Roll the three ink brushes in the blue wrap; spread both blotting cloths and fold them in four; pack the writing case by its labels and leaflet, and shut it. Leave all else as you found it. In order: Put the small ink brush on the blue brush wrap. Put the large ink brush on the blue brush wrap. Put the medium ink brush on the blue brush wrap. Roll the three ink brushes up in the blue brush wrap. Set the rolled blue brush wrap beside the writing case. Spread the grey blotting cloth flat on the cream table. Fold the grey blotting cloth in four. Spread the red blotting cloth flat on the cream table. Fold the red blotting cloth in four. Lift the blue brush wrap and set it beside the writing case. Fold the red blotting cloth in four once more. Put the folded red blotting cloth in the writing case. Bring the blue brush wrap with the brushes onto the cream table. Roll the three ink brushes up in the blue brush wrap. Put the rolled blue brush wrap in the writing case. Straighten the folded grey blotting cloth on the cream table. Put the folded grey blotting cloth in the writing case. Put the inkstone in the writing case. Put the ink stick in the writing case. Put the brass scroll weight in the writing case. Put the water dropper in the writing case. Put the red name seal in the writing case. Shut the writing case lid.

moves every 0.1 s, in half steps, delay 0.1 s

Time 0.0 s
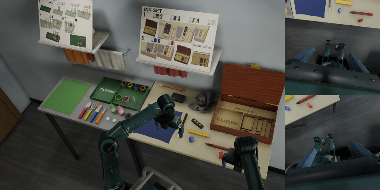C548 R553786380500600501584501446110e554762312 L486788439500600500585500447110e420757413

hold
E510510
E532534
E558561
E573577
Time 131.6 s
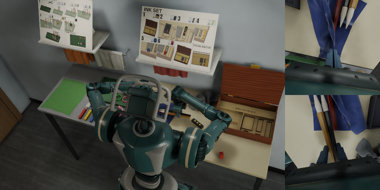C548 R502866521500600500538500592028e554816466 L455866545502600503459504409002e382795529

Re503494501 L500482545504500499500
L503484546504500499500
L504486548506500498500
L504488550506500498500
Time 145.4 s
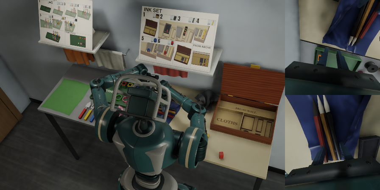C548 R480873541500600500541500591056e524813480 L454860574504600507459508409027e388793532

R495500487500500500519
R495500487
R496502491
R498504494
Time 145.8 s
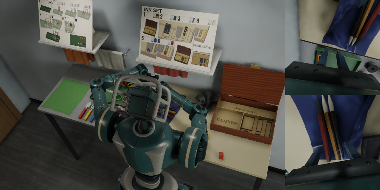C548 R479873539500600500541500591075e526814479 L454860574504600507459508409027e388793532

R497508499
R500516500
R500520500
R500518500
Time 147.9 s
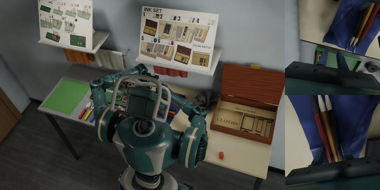C548 R479878539500600500541500591046e524816479 L454860574504600507459508409027e388793532

R500500500500500500495
hold
R500500500500500500495
hold
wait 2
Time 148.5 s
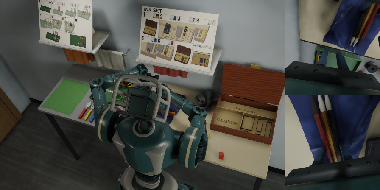C548 R479877539500600500541500591044e524816479 L454860574504600507459508409027e388793532

R500500500500500500505
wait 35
R498498501
R496494501500502500500e500490504
R494490502500504500500
R494490502500504500500
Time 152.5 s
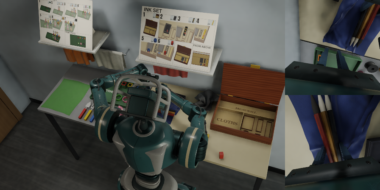C548 R479877539501600500542500591044e524815479 L454860574504600507459508409027e388792532

R496492501498504501500
R496492501
R498494501500502500500
hold
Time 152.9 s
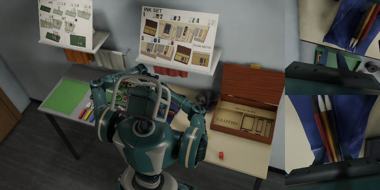C548 R478875539500600499544500590044e523814480 L454860574504600507459508409027e388792532

hold
hold
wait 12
R497502503500502500500
R494502507500504500500
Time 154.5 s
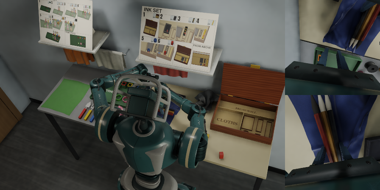C548 R478875539500600500545500589044e523814480 L454860574504600507459508409027e388792532

R492502507500504500500
R494502507500504500500
R497504503
R501506502
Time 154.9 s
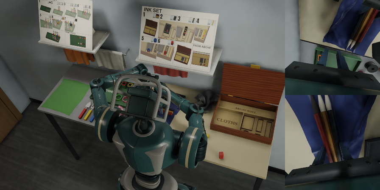C548 R476876541500600500547500588044e521814480 L454860574504600507459508409027e388792532

R500508500
R500508500
hold
R500502500
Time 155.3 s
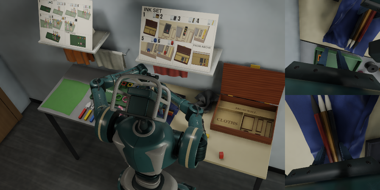C548 R477877541500600500547500588044e520814480 L454860574504600507459508409027e388792532

hold
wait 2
R500500500501500502512
hold
hold
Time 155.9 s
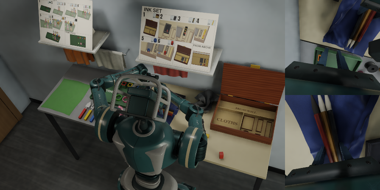C548 R477877541500600500547500588054e521815480 L454860574504600507459508409027e388792532

hold
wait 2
R499492498 L496504491
R501482497499500498497 L493508481498500501500
R501474497 L487510473496500501500
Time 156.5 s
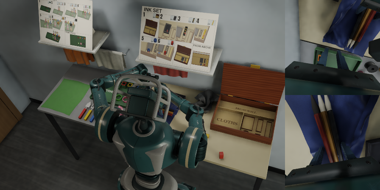C548 R476876540500600500547500588053e521814480 L453861572504600507459508409027e387793531

R503472497500500500497 L486512471496500501500
R503474497 L485514467496500501500
R502482495500500500496 L484514465496500501500e481496495
R502492489 L483516462497500503500
